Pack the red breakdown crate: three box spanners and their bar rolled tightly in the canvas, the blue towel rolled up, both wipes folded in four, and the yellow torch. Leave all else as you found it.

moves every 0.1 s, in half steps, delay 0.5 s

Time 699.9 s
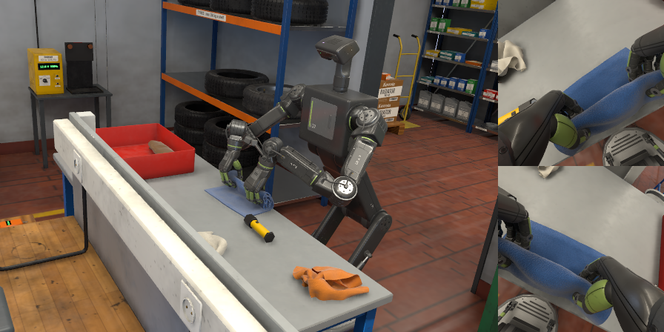C521 R507698711544590507423542451013t515534624i521562625m504562625r487559622l472560609e512674790 L527697678525589537577458549015t515470625i521441625m504441626r488441622l472444609e601671647

R496496498497500505500l500504500 L495494497496500508500t500504500i500496500m500496500r500495500l500494500
R495496497495500507500t500496500i500504500m500505500r500506500l500506500 L493494495496500508500t500504500i500496500m500496500r500495500l500495500
R493496495496500508500 L493496495495500507500t500505500i500495500m500495500r500495500l500495500
R492494494496500508500t500495500i500505500m500505500r500505499l500505500 L492496496495500507500r500496500
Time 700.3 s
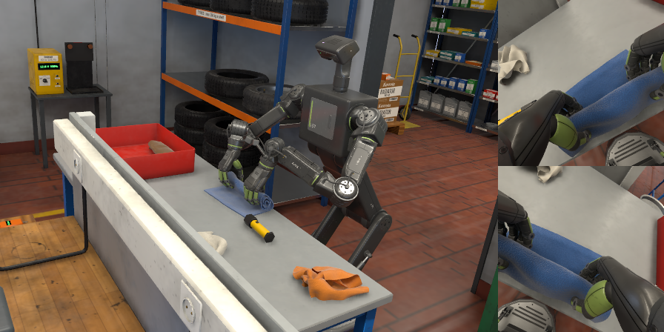C521 R506698710540592504421536450030t515524624i521570625m504569625r487569622l472571609e512674791 L526697678521592534578464550029t515474625i521431625m504431626r487432622l472431609e602672647

R492494494495500507500i500504500 L491494495495500507500t500505500i500495500m500495500r500495500l500495500
R491496495495500507500t500495500i500506500m500505500r500505500l500504500 L492494494495500507500
R491496495495500507500i500504500l500504500 L492496494496500508500t500505500i500495500m500495500r500495500l500495500
R491496495495500509500 L491498495496500508500
